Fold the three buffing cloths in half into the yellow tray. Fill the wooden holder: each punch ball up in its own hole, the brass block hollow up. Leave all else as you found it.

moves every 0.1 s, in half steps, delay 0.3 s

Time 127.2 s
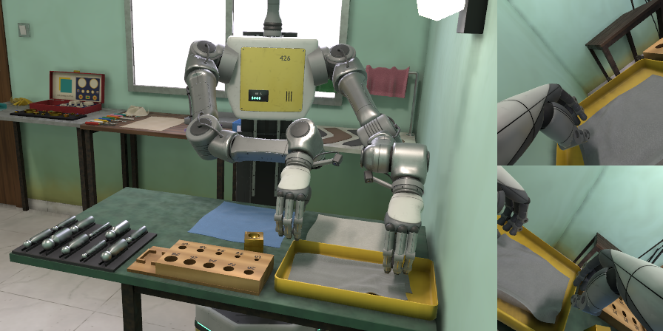C516 R530610499495598484471483406015t516535634i525566635m507566635r489568631e474578590 L579616474496599486529514595016t516466634i525433635m506433635r489433632e597574591

Re504524488 Le499522490
Re504522488 Le501522490
Re504522488 Le499522490
Re506522489 Le499522490
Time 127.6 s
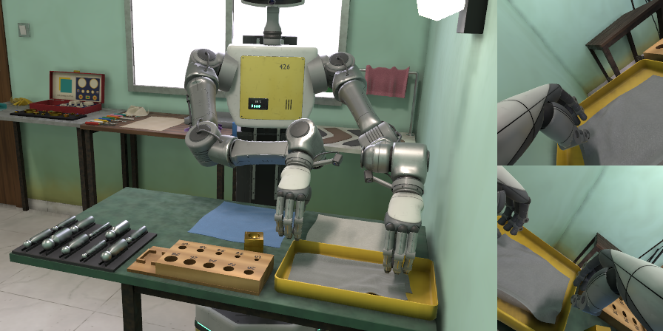C516 R530610499495598483472483406015t516535634i525566635m507566635r489568631e474582588 L578616474496599486529514595016t516466634i525433635m506433635r489433632e599579591

Re505522491 Le499522490
Re505520491 Le497518490
Re505516493 Le495514489
R499498504e505514493 L497498504e495510491
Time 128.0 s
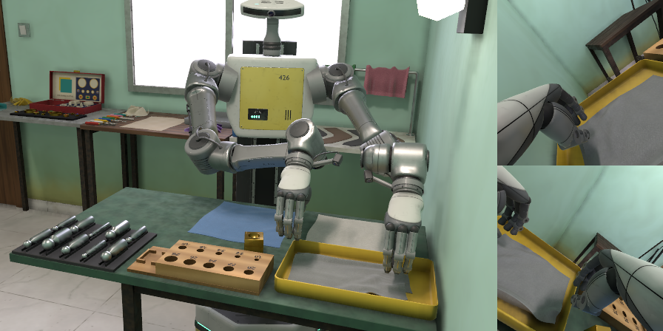C516 R530610499495598483472483406015t516535634i525566635m507566635r489568631e474587586 L579616474496599486529514595016t516466634i525433635m506433635r489433632e600585590

Re505510495 Le497508492
R500500502
R498500502e503504496 Le495500493
hold
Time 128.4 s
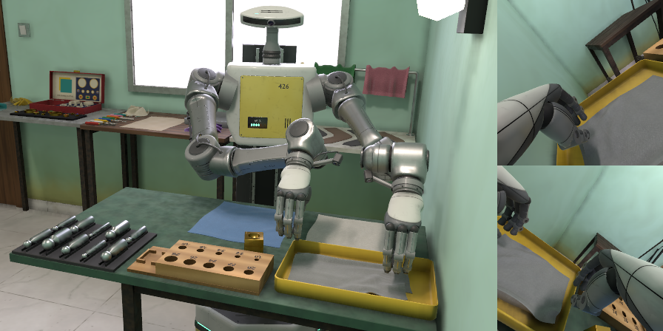C516 R530610499495598483472483406015t516535634i525566635m507566635r489568631e474591585 L578616474496599486529514595016t516466634i525433635m506433635r489433632e601590589

hold
hold
hold
L500502498504500499500t500501500i500498500m500498500r500499500
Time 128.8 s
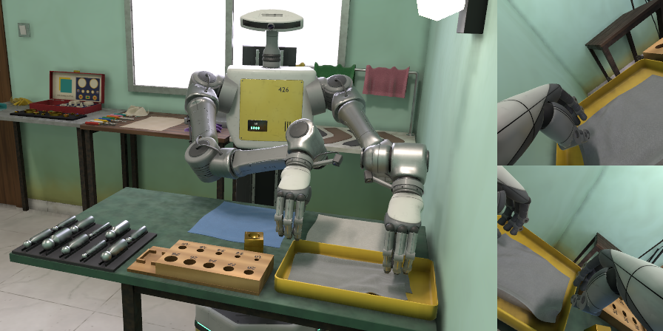C516 R530610499495598484472483406015t516535634i525566635m507566635r489568631e474593584 L578616474496599486529514595016t516466634i525433635m506433635r489433632e601592588

L501506492506500499500t499505500i500495500m500495500r500495500
L500512486508500497500i500495500m500495500
L500518484510500497500m500496500
L500520486513500496500
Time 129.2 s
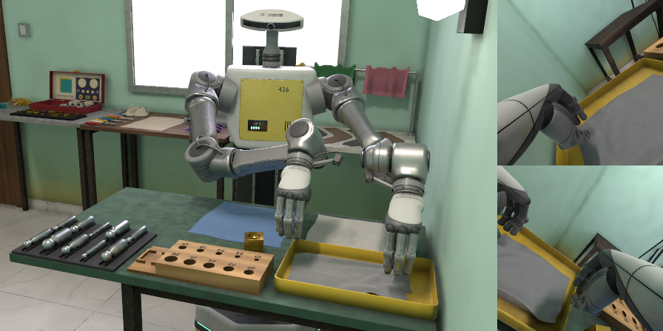C516 R530610499495598483471483406015t516535634i525566635m507566635r489568631e474593584 L579616474496599487529513595017t516466634i525433635m506433635r489432632e601591588

L499520492511500495500
L501520496506500497500
L500520500504500499500
L499518504
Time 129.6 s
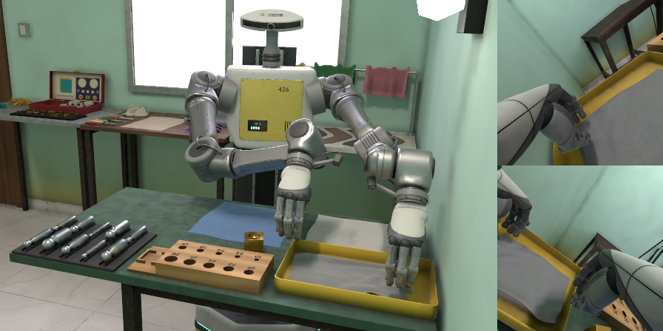C516 R530610499495598484471483406015t516535634i525566635m507566635r489568631e474593584 L579620470498600495529505595026t515471634i525428635m506428635r489428632e594581583

L499512506500498498500
L499510508
L499504508500500498500
L499504510
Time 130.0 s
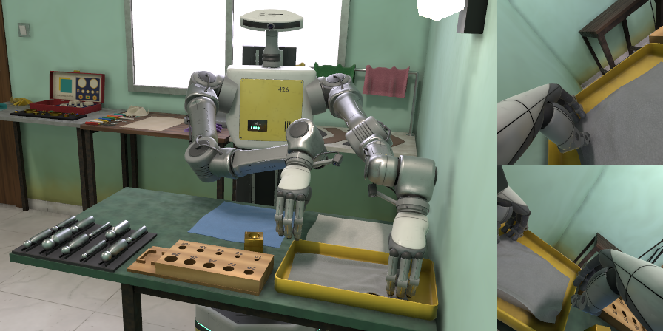C516 R530610499495598484471483406015t516535634i525566635m507566635r489568631e474593584 L580625468499600500529501596027t515471634i525428635m506428635r489428632e587574580

hold
hold
hold
Lt500498500i500501500m500502500r500503500
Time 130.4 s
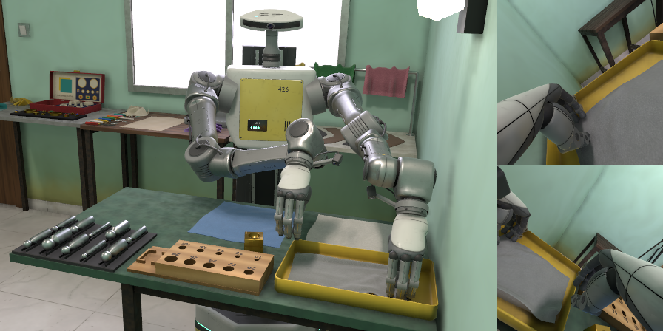C516 R530610499495598483471483406015t516535634i525566635m507566635r489568631e474593584 L580626468500600500529500596027t515471634i525428635m506428635r489428632e584570579

L499504510t501494500i500505500m500505500r500506500e486490498
Le476480497
Li500505500m500505500r500506500
Lt501496500i500505500m500505500r500506500
Lt501496500i500505500m500505500r500506500
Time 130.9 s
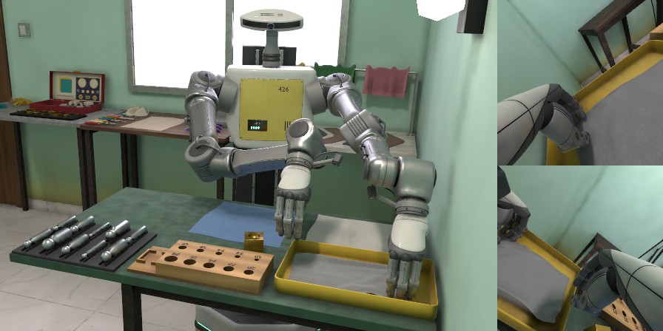C516 R530610499495598483471483406015t516535634i525566635m507566635r489568631e474593584 L580626468500600500529500596022t515469634i525431635m506431635r489432632e583569579

Li500505500m500505500r500506500
Lt501495500i500505500m500505500r500506500
Li500505500m500505500r500506499
Lt501495500i500506500m500506500r500506499
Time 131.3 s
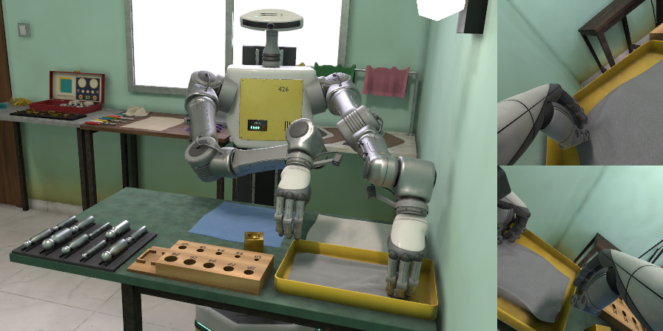C516 R530610499495598483471483406015t516535634i525566635m507566635r489568631e474593584 L580626468500600500529500596012t516464634i525437635m506437636r489439632e580566579

Lt501495500i500506500m500506500r500505500
Lt501495500i500506500m500506500
L499506510t501494500i500506499m500506500
Lt501495499i499504499m500503499
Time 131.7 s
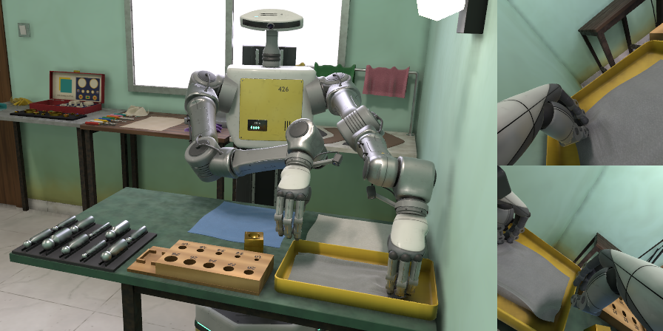C516 R530610499495598483471483406015t516535634i525566635m507566635r489568631e474592584 L580626468500600500529500596002t517461635i525443636m507443636r489446631e580566579

Lt501489497i498506498m500504498
Lt502484495i498508497m499506497
Lt502484495
L501506508t502485495e516518502
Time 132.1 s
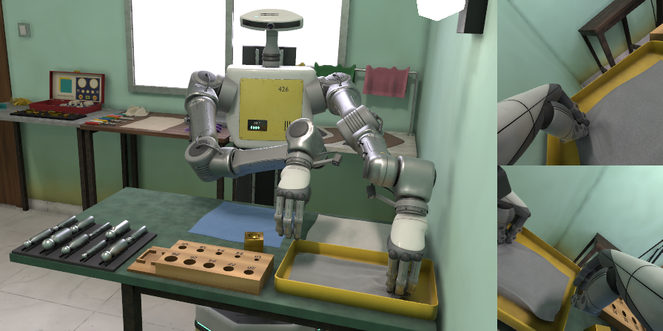C516 R530610499495598483471483406015t516535634i525566635m507566635r489568631e474592584 L580626468500600500529500596000t517460636i525447635m507445637r489448632e580566579

Lt502485495e529530506
L501506510t502486495
Lt502486495i498504498
Lt502486495
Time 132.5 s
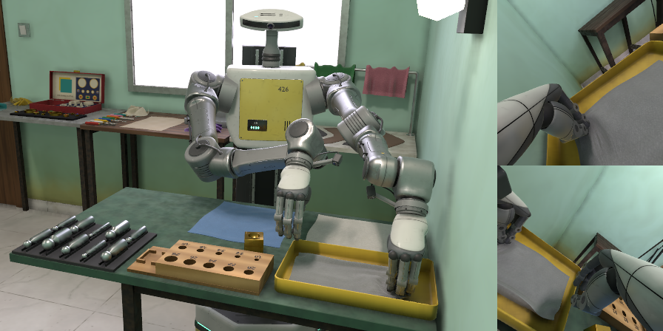C516 R530610499495598483471483406015t516535634i525566635m507566635r489568631e474593584 L579626468500600500529500596000t517459635i525451634m506446637r489448632e581567579

Lt502486495
Lt502485496
Lt502485496m500506497
Lt502485496
Lt502485495
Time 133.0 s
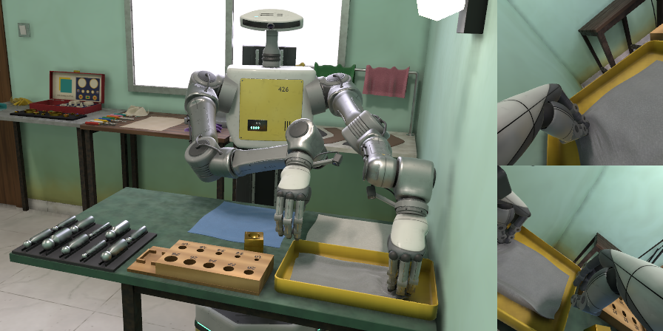C516 R530610499495598483471483406015t516535634i525566635m507566635r489568631e474593584 L580626468500600500529500596000t517459635i524451634m506446637r489448632e584570579

Lt502485495
Lt502485495m500507497
Lt502485495
Lt502485495
Lt502485495
Lt502485495
Lt502485495
L498504512t502485495
L500498514500500502500t502485495
L500490516t502485495e527536512
L502480516498500502500t502485495e526536514
L501470518496500501500t502485495e525530510
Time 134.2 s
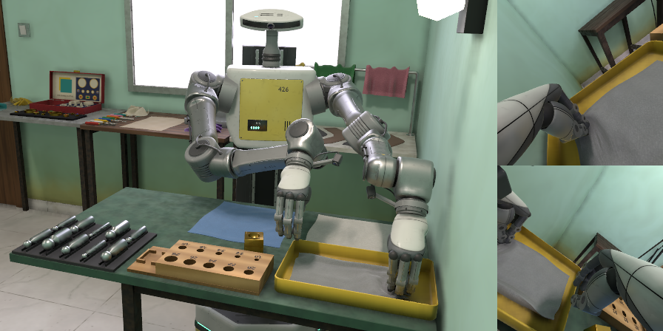C516 R530610499495598484471483406015t516535634i525566635m507566635r489568631e474593584 L579626468500600500529500596000t517459635i525451634m507446637r489448632e585570579

L503468521496500501500t502485495
L503470521496500501500t502485495
L505474521t502485495
L507476521498500502500t502485495
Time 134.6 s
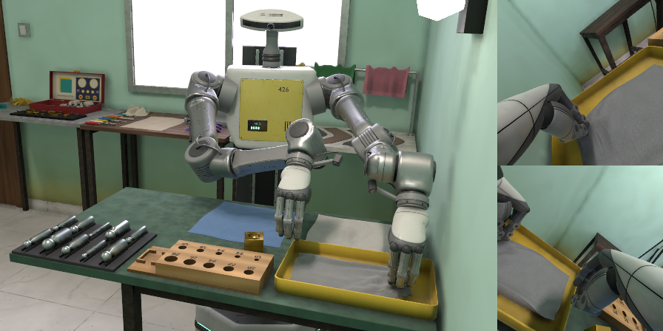C516 R530610499495599484471483406015t516535634i525566635m507566635r489568631e474593584 L580622470499600498529502596000t517459635i525451634m507446637r489448632e592579582

L505476523498500502500t502485495
L505480521496500501500t502485495
L505482519t502485495
L504488517t502485495
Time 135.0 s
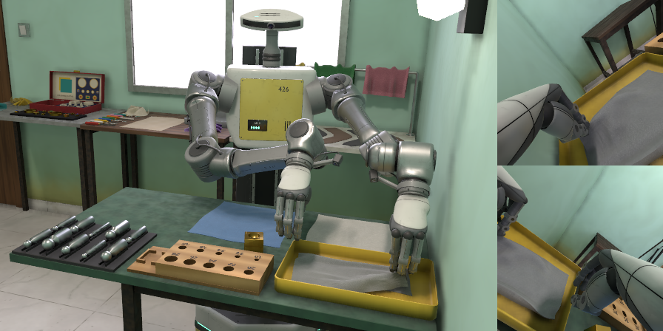C516 R530610499495599484471483406015t516535634i525566635m507566635r489568631e474592584 L581617473499600496529505596000t517459635i524451634m507446637r489448632e599585585

L502490512t502484495
L501494508t502484495
Lt502484495
Lt502484495
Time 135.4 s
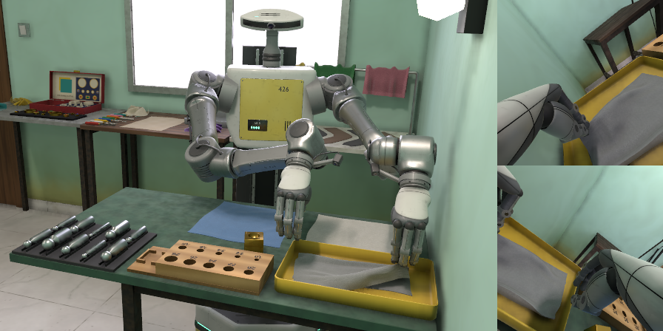C516 R530610499495599484471483406015t516535634i525566635m507566635r489568631e474592584 L583614477498600494529507596000t517459635i524451634m507446637r489448632e603589587

Lt502484495
Lt502485495
Lt502485495
Lt502484495
Lt502484495
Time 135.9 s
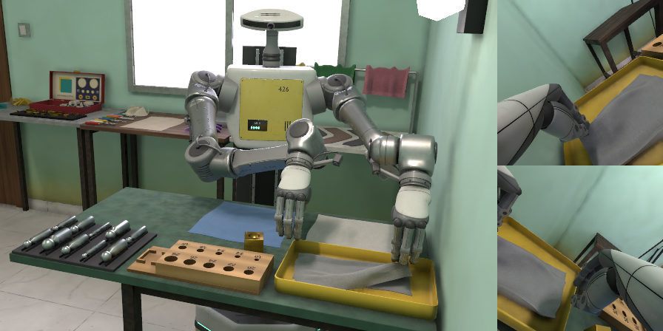C516 R530610499495598484471483406015t516535634i525566635m507566635r489568631e474592584 L583614477498600494529507596000t517459635i524451634m507446637r489448632e604589588

Lt502484495
Lt502484495
Lt502485495
Lt502485495
Lt502484495
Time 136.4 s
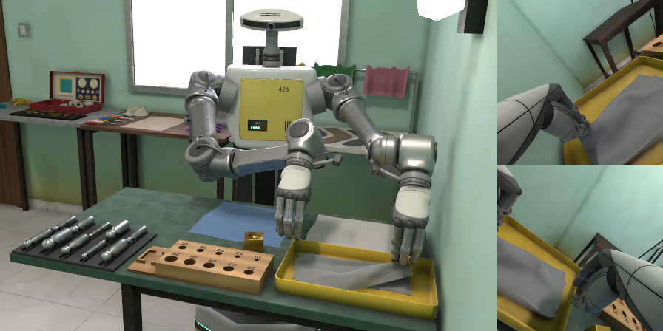C516 R530610499495598484471483406015t516535634i525566635m507566635r489568631e474592584 L583614477498600494529506596000t517459635i524451634m507446637r489448632e604589588

Lt502484495
Lt502484495
Lt502485495
Lt502485495
R498498500t499496500i500504500m500504500r500503500 Lt502484495
R501498496500496500500t499494500i500506500m500507500r500506500 Lt502484495
R503498490500494500500r500505500 Lt502484495
R506498485502490500500 Lt502485495
R507500479502488498500 Lt502485495
R510504473502484498500 Lt502484495
R510506471504484499500 Lt502484495
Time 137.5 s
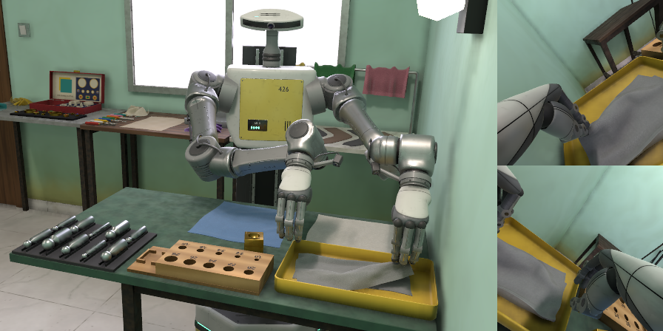C516 R531611497495599484474483405027t515529634i525572635m507573635r489573631e474592584 L583614477498600494529506596000t517459635i524451634m507446637r489448632e604589588

R510508469504482499500 Lt502485495
R510510469505482497500 Lt502485495
R508516471506484497500 Lt502484495
R508516473506486497500 Lt502484495
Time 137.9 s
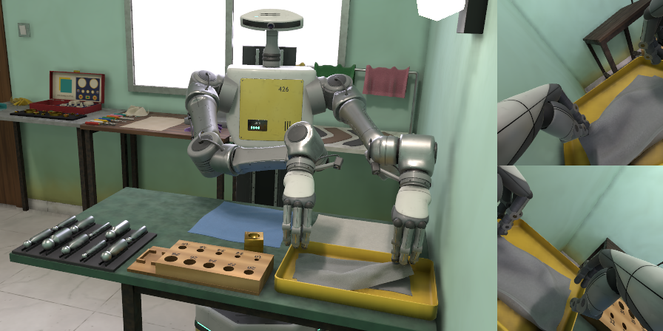C516 R534612491497599487484486402027t515529634i525572635m507573635r489573631e476589583 L583614477498600494529506596000t517459635i524451634m507446637r489448632e604589588

R508518475506486499500 Lt502485495
R507522477508486499500 Lt502485495
R505522480510488499500 Lt502484495
R502522484510490499500 Lt502484495
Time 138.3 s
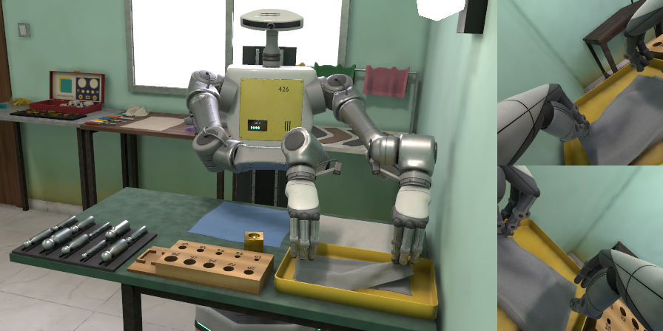C516 R536616485499600492495492400027t515529634i525572635m507573635r489573631e480584582 L583614477498600494529506596000t517459635i524451634m507446637r489448632e604589588

R502522488508492499500 Lt502485495
R501520494504494499500 Lt502485495
R498516500 Lt502484495
R497516504 Lt502484495
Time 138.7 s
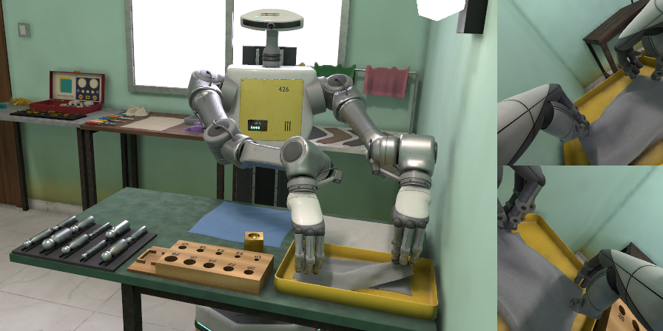C516 R537621481500600500504500400027t515529634i525572635m507573635r489573631e487578582 L583614477498600494529506596000t517459635i524451634m507446637r489448632e604589588

R497514504500500500500 Lt502485495
R497510506 Lt502485495
R497504506 Lt502484495
R495504507 Lt502484495
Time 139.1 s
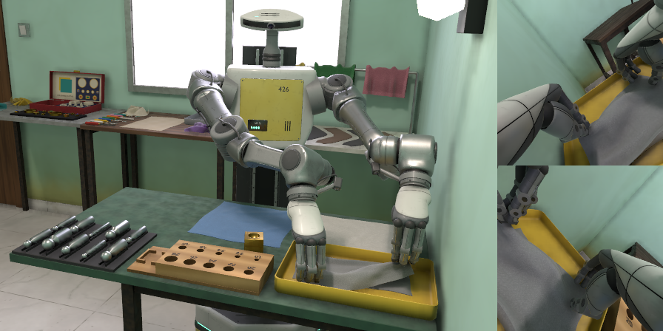C516 R538625480500600501506501400027t515529634i525572635m507573635r489573631e492576582 L583614477498600494529506596000t517459635i524451634m507446637r489448632e604589588

Rm500500501 Lt502484495
Ri500501501 Lt502484495
Rt500499501 Lt502485495
Lt502485495
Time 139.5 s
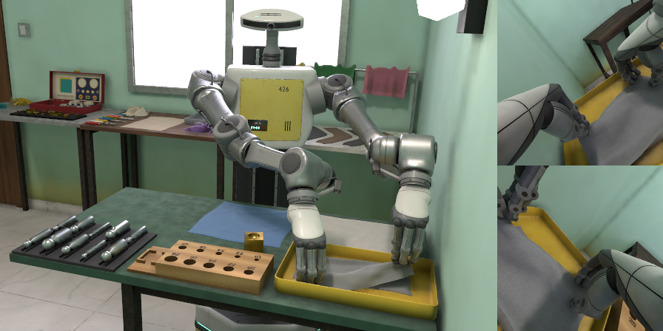C516 R538626479500600501506501400027t515529634i525572635m507573635r489573631e494576583 L583613477498600494529507596000t517459635i524451634m507446637r489448632e604589588

Lt502484495
Lt502484495
Ri499502500 Lt502484495
Lt502485495
Rt500499500 Lt502485495
Ri500501500 Lt502484495
Lt502484495
Ri501501500 Lt502484495
Lt502485495
Rt500499500 Lt502485495
Lt502484495
Ri500500501 Lt502484495
Lt502485495
Rt500499500 Lt502485495
Rt500499500 Lt502484495
Rt500499500 Lt502484495
Lt502484495
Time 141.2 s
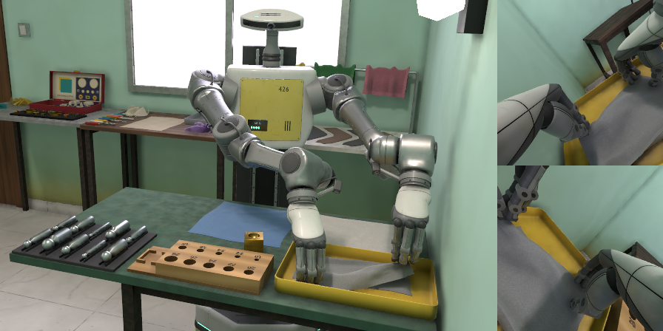C516 R538626479500600501506501400028t515528634i525573636m507573636r489573631e493576583 L583613477498600494529507596000t517459635i524451634m507446637r489448632e603589588

Ri501501500 Lt502484495
Rm499500500 Lt502484495
Lt502484495
Ri500501500 Lt502485495
R497502508 Lt502485495
Lt502484495
Ri500501500m501500500 Lt502484495
Rt500501500 Lt502484495
Lt502484495
Ri500501500m500501500 Lt502484495
Lt502484495
Lt502484495
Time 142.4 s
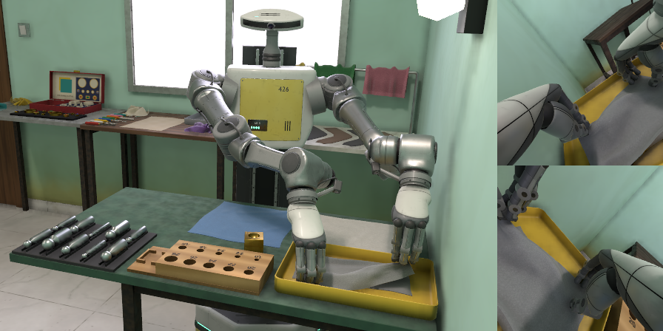C516 R538626479500600501506501400028t515529634i525573635m506573635r489573631e493576583 L583613477498600494529507596000t517459635i524451634m507446637r489448632e603589588

Lt502484495
Lt502484495
Lt502484495
Lt502484495
Lt502484495
Lt502484495
Lt502484495
Lt502484495
Ri500500501 Lt502484495
Lt502484495
Lt502484495
Lt502484495
Lt502484495
Ri500500499 Lt502484495
Lt502484495
Lt502484495
Lt502484495
Lt502484495
Rm500499500 Lt502484495
Rt500499500 Lt502484495
Lt502484495
Ri500501501 Lt502484495
Lt502484495
Rm500501501 Lt502484495
Lt502484495
Lt502484495
Lt502484495
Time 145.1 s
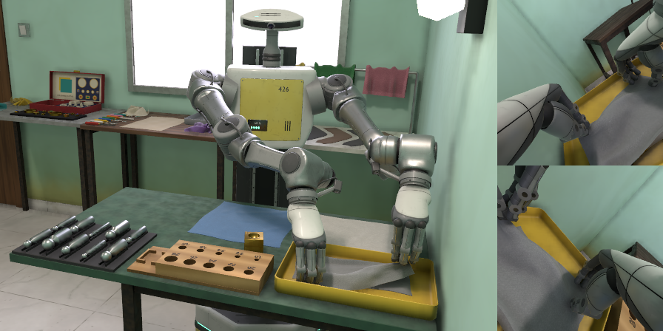C516 R538626479500600501506501400028t515528634i525572636m506572635r489573631e493576583 L583613477498600494529507596000t517459636i525451634m507446637r489448632e603589588

Rt500502500i500497500m500497500r500497500 Lt502484495
Rt501504500i500495500m500495500r500495500 Lt502484495
Ri500494500m500495500r500495500 Lt502484495
Rt501504500i500494500m500495500r500495500 Lt502484495
Rt501504500i500494500m500495500r500495500 Lt502484495
Ri500494500m500495500r500495500 Lt502484495
Rt501504500i500494500m500495500r500495500 Lt502484495
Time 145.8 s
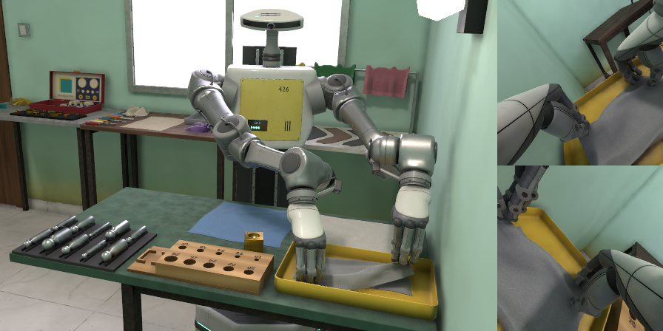C516 R538626479500600501506501400019t515532634i525567636m506567635r489568631e493576583 L583613477498600494529506596000t517459636i525451634m507446637r489448632e603589588

Rt501504500i500494500m500494500r500495500 Lt502484495
Rt501505500i500494500m500494500r500495500 Lt502484495
Rt501505500i500493499m500494499r500495500 Lt502484495
Rt501505500i500493499m500494500r500495500 Lt502484495
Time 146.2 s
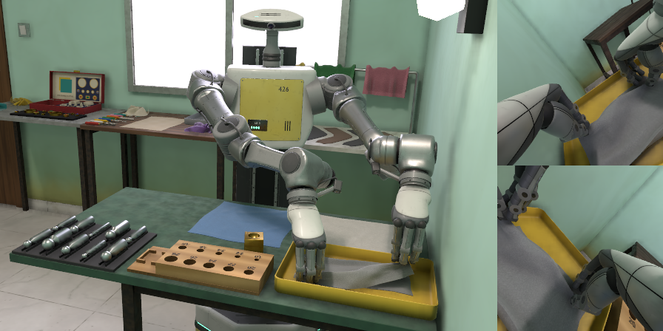C516 R538626479500600501506501400010t516535634i525560636m506562636r489562631e493576583 L583613477498600494529507596000t517459636i525451634m507446637r489448632e603589588

Rt501505500m500494500r500495500 Lt502484495
Rt501506500m500495500r500494500 Lt502484495
Rt501503499i499499499m500499499r500496500 Lt502484495
Rt501508498i498496499m500497499 Lt502484495
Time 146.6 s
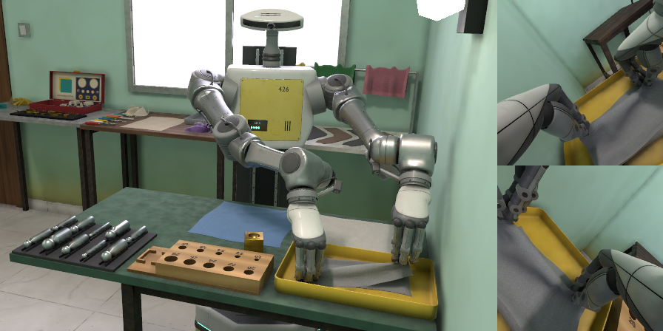C516 R538626479500600501506501400000t517539635i525553635m506555636r489556632e493576583 L583613477498600494529507596000t517459636i525451634m507446637r489448632e603589588

Rt501512496i498493498m500496498 Lt502485495
Rt502514496i498492497m500495498 Lt502485495
R497504506t502514496 Lt502484495
Rt502514495 Lt502484495
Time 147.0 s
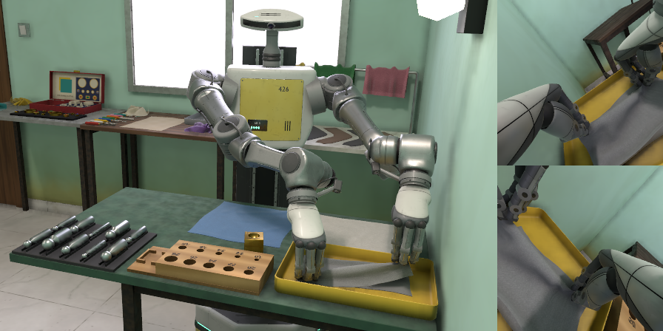C516 R538626479500600501506501400000t517540635i525554636m507553636r489551632e494576583 L583613477498600494529507596000t517459636i525451634m507446637r489448632e603589588

Rt502515495i498493497 Lt502484495
Rt502515495 Lt502485495
Rt502515495 Lt502485495
Rt502515495 Lt502485495
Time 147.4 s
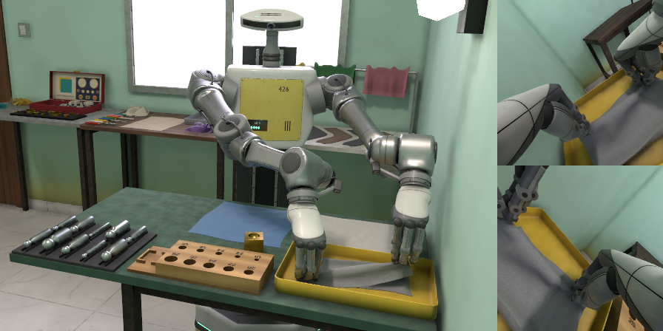C516 R538626479500600501506501400000t517539635i525552635m507549634r489551632e494575583 L583613477498600494529507596000t517459635i525451634m507446637r489448632e603589588

Rt502515495 Lt502485495
Rt502515495 Lt502485495
Rt502515495 Lt502485495
Rt502515495 Lt502485495
Rt502515495 Lt502485495
Rt502515495 Lt502485495
Rt502515495 Lt502485495
Rt502515495 Lt502485495
Rt502515495 Lt502485495
Rt502515495 Lt502485495
Rt502515495 Lt502485495
Rt502515495 Lt502485495
Rt502515495 Lt502485495
Rt502515495 Lt502485495
Rt502515495 Lt502485495
Rt502515495 Lt502485495
Rt502515496 Lt502485495
Rt502515496 Lt502485495
Rt502515495 Lt502485495
Rt502515495 Lt502485495
Rt502515495 Lt502485495
Rt502515495 Lt502485495
Rt502515495 Lt502485495
Rt502515495 Lt502485495
Rt502515495 Lt502485495
Rt502515495 Lt502485495
Rt502515496 Lt502485495
Rt502515496 Lt502485495
Rt502515495 Lt502485495
Rt502515495 Lt502485495
Rt502515495 Lt502485495
Rt502515495 Lt502485495
Rt502515495 Lt502485495
Rt502515495 Lt502485495
Rt502515495 Lt502485495
Rt502515495 Lt502485495
Rt502515496 Lt502485495
Rt502515496 Lt502485495
Rt502515495 Lt502485495
Rt502515495 Lt502485495
Rt502515495 Lt502485495
Rt502515495 Lt502485495
Rt502515495 Lt502485495
Rt502515495 Lt502485495
Rt502515495 Lt502485495
Rt502515495 Lt502485495
Rt502515495 Lt502485495
Rt502515496 Lt502485495
Rt502515496 Lt502485495
Rt502515496 Lt502485495
Rt502515495 Lt502485495
Rt502515495 Lt502485495
Rt502515495 Lt502485495
Rt502515495 Lt502485495
Rt502515495 Lt502485495
Rt502515495 Lt502485495
Rt502515495 Lt502485495
Rt502515495 Lt502485495
Rt502515495 Lt502485495
Rt502515495 Lt502485495
Rt502515495 Lt502485495
Rt502515495 Lt502485495
Rt502515495 Lt502485495
Rt502515495 Lt502485495
Rt502515495 Lt502485495
Rt502515496 Lt502485495
Rt502515496 Lt502485495
Rt502515495 Lt502485495
Rt502515495 Lt502485495
Rt502515495 Lt502485495
Rt502515495 Lt502485495
Rt502515495 Lt502485495
Rt502515495 Lt502485495
Rt502515495 Lt502485495
Rt502515495 Lt502485495
Rt502515495 Lt502485495
R495502507t502515495 Lt502485495
R495498509t502515495 Lt502485495
R494494511500502500500t502515495 Lt502485495
R494486513498504500500t502515495 L499496506t502485495
R494478515496506499500t502515496 L499494508t502485495
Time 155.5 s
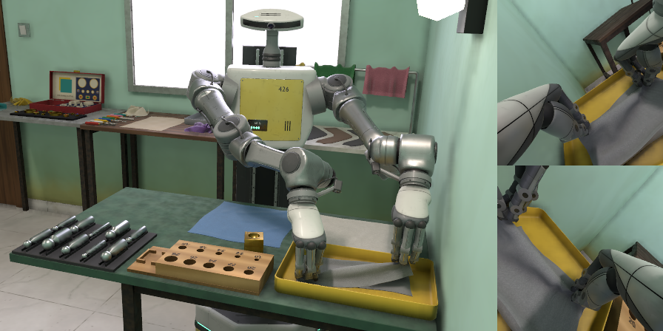C516 R538626479500600501506501400000t517539635i525552635m507549634r489551632e494575583 L583613477498600494529507596000t517459635i525451634m507446637r489448632e603589588

R493472519496506499500t502515496 L499492508t502485495
R495472522498506500500t502515495 L499492506t502485495
R495472522498508500500t502515495 L501494508t502485495
R497474524498508500500t502515495 L499494508t502485495
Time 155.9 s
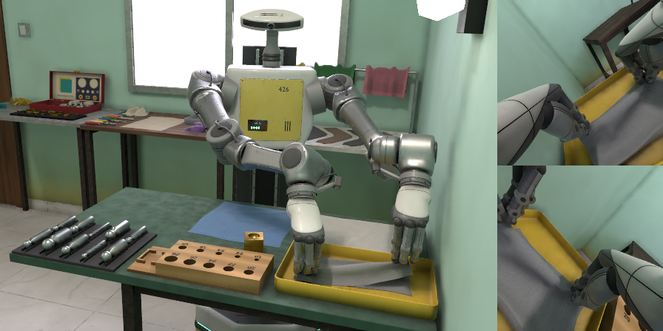C516 R537623481500600499502499400000t517539635i525552635m507549634r489551632e489579582 L583613478498600494529507596000t517459635i525451634m507446637r489448632e604589588

R497474524496506499500t502515495 L499494508t502485495
R496474526496506499500t502515495 L499494506t502485495
R496478526498508502500t502515495e488502498 L499494508t502485495
R498480526498508502500t502515495 L499494508t502485495
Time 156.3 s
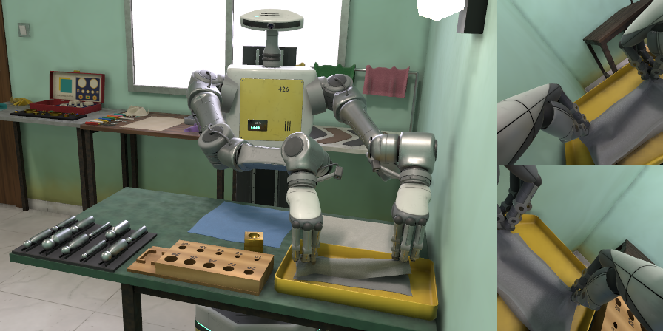C516 R537619484500600498498498400000t517539635i525552635m507549634r489551632e484582582 L583613479498600494529506596000t517459635i525451634m507446637r489448632e605590588

R498480526498506502500t502515495 L499494508t502485495
R500482526498506500500t502515495 L499494506t502485495
R501486524t502515495 L499496506t502485495
R499490520500504500500t502515495 L501496506t502485495
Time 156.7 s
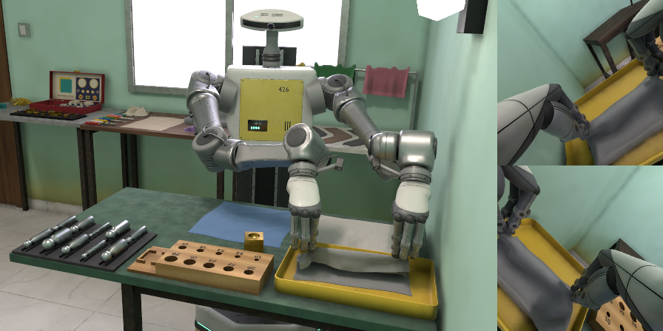C516 R537614490499600494492494400000t517539635i525552635m507549634r489551632e479584582 L584612480498600494529507596000t517459635i525451634m507446637r489448632e605590589

R498492514t502515495 Lt502485495
R499494510500502500500t502515495 Lt502485495
Rt502515495 Lt502485495
Rt502515495 Lt502485495
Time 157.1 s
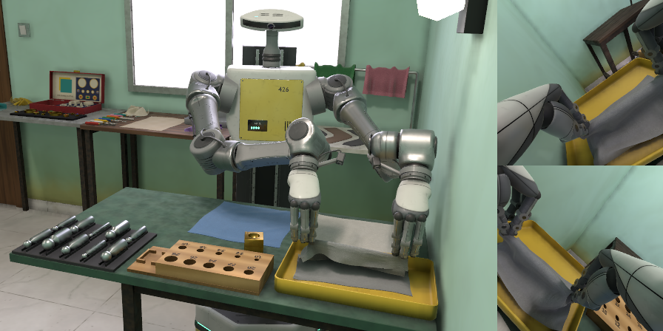C516 R537611493499600493489493401000t517539635i525552635m507549634r489551632e478586582 L584611480498600494529506596000t517459635i525451634m507446637r489448632e606591589

Rt502515495 Lt502485495
Rt502515495 Lt502485495
Rt502515495 Lt502485495
Rt502515495 Lt502485495
Rt502515495 Lt502485495
Rt502515495 Lt502485495
Rt502515495 Lt502485495
Rt502515495 Lt502485495
Rt502515495 Lt502485495
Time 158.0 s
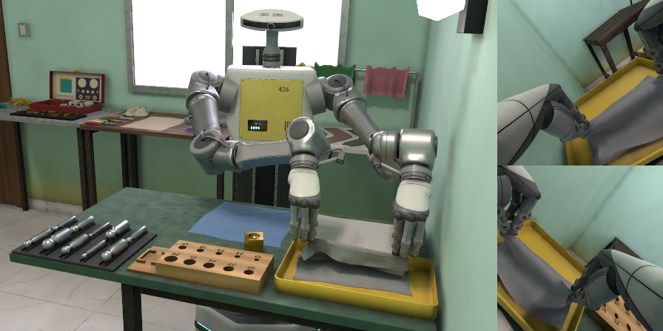C516 R537611494499600493488493401000t517539635i525552635m507549634r489551632e478586582 L584611480498600494529506596000t517459635i525450634m507446637r489448632e606591589

Rt502515495 Lt502485495
Rt502515495 Lt502485495
Rt502515495 Lt502485495
Rt502515495 Lt502485495
Rt502515495 Lt502485495
Rt502515495 Lt502485495
Rt502515495 Lt502485495
Rt502515495 Lt502485495
Rt502515495 Lt502485495
Rt502515495 Lt502485495
Rt502515495 Lt502485495
Rt502515495 Lt502485495
Rt502515495 Lt502485495
Rt502515495 Lt502485495
Rt502515495 Lt502485495
Rt502515495 Lt502485495
Rt502515495 Lt502485495
Rt502515495 Lt502485495
Rt502515495 Lt502485495
Rt502515495 Lt502485495
Rt502515495 Lt502485495
Rt502515495 Lt502485495
Rt502515495 Lt502485495
Rt502515495 Lt502485495
Rt502515495 Lt502485495
Rt502515495 Lt502485495
Rt502515495 Lt502485495
Rt502515495 Lt502485495
Rt502515495 Lt502485495
Rt502515495 Lt502485495
Rt502515495 Lt502485495
Rt502515495 Lt502485495
Rt502515495 Lt502485495
Rt502515495 Lt502485495
Rt502515495 Lt502485495
Rt502515495 Lt502485495
Rt502515495 Lt502485495
Rt502515495 Lt502485495
Rt502515495 Lt502485495
Rt502515495 Lt502485495
Rt502515495 Lt502485495
Rt502515495 Lt502485495
Rt502515495 Lt502485495
Rt502515495 Lt502485495
Rt502515495 Lt502485495
Rt502515495 Lt502485495
Rt502515495 Lt502485495
Rt502515495 Lt502485495
Rt502515495 Lt502485495
Rt502515495 Lt502485495
Rt502515495 Lt502485495
Rt502515495 Lt502485495
Rt502515495 Lt502485495
Rt502515495 Lt502485495
Rt502515495 Lt502485495
Rt502515495 Lt502485495
Rt502515495 Lt502485495
Rt502515495 Lt502485495
Rt502515495 Lt502485495
Rt502515495 Lt502485495
Rt502515495 Lt502485495
Rt502515495 Lt502485495
Rt502515495 Lt502485495
Rt502515495 Lt502485495
Rt502515495 Lt502485495
Rt502515495 Lt502485495
Rt502515495 Lt502485495
Rt502515495 Lt502485495
Rt502515495 Lt502485495
Rt502515495 Lt502485495
Rt502515495 Lt502485495
Rt502515495 Lt502485495
Rt502515495 Lt502485495
Rt502515495 Lt502485495
Rt502515495 Lt502485495
Rt502515495 Lt502485495
Rt502515495 Lt502485495
Rt502515495 Lt502485495
Rt502515495 Lt502485495
Rt502515495 Lt502485495
Rt502515496 Lt502485495
Rt502515496 Lt502485495
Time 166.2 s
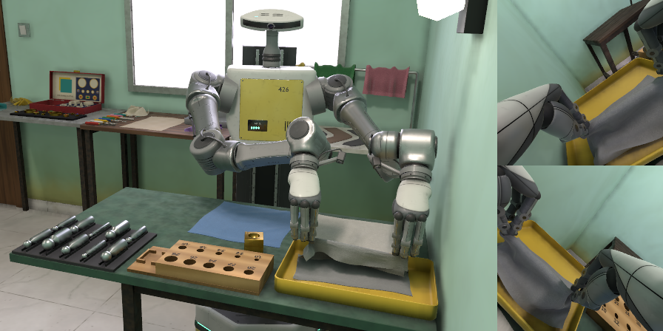C516 R537611494499600493488493401000t517540635i525553635m507549634r489551632e478586582 L584611480498600494529506596000t517459635i525450634m507446637r489448632e606591589

Rt502515495 Lt502485495
Rt502515495i498492497 Lt502485495
Rt502515496 Lt502485495
Rt502515496 Lt502485495
Rt502515496 Lt502485495
Rt502515495 Lt502485495
Rt502514495 Lt502485495
Rt502514495 Lt502485495
Rt502514495 Lt502485495
Rt502515495 Lt502485495
Rt502515495 Lt502485495
